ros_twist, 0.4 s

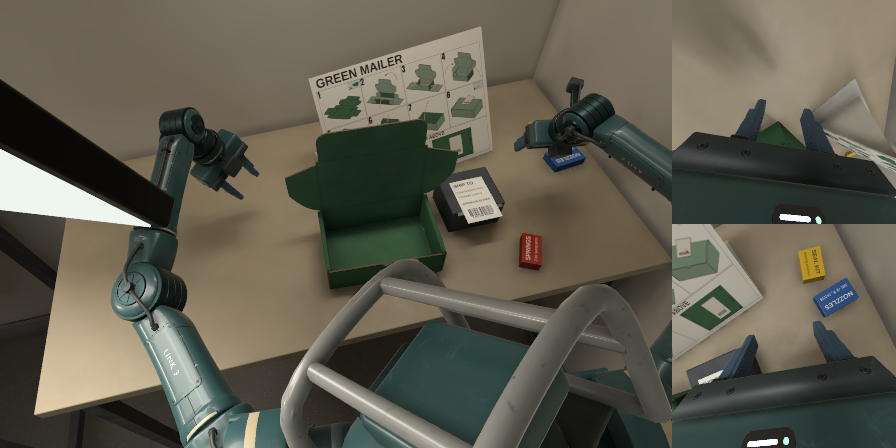R 632 -378 136, 53 -6 -85, -11 -99 0, 78. L 637 266 137, 13 -31 -94, 71 -64 31, 50. Base. Camera -11 99 857, 58 -2 -82, -12 -99 -7

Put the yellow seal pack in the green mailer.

right_twist: {linear: {x: 0.000, y: 0.000, z: 0.000}, angular: {x: 0.00, y: 0.00, z: 0.00}}
right_gripper: {position: 0.078}
left_twist: {linear: {x: 0.000, y: 0.000, z: 0.000}, angular: {x: 0.00, y: 0.00, z: 0.00}}
left_gripper: {position: 0.050}
cmd_vel: {linear: {x: 0.030, y: -0.028}, angular: {z: 0.054}}
